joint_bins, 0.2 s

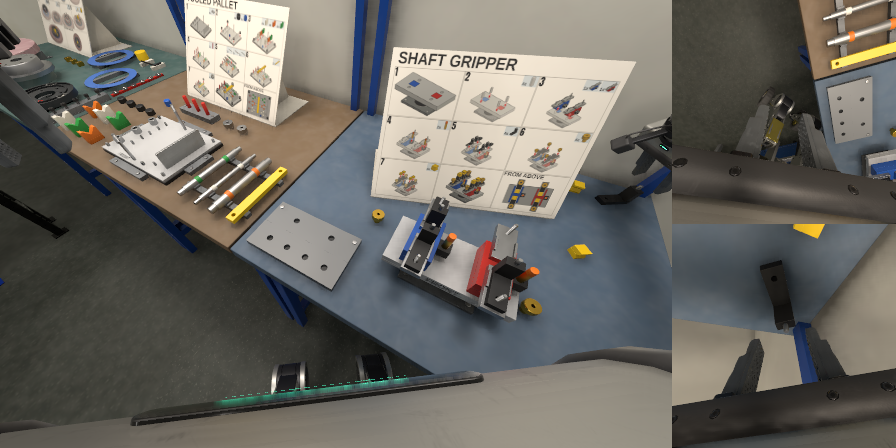R joints 81 71 -89 47 65 -73 75, 414 -730 77, -2 -48 -88, 100 -5 0, 48. L joints 109 66 -76 115 -68 114 -101, 345 285 282, 0 0 -100, 42 -91 1, 34. Torso joints 383. Base. Head -6 54. Camera 112 -7 426, 58 -6 -81, -10 -100 0

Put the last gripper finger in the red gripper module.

124 124 128 123 128 133 130 111 128 128 128 128 128 128 128 79 128 128 128 128 128 128
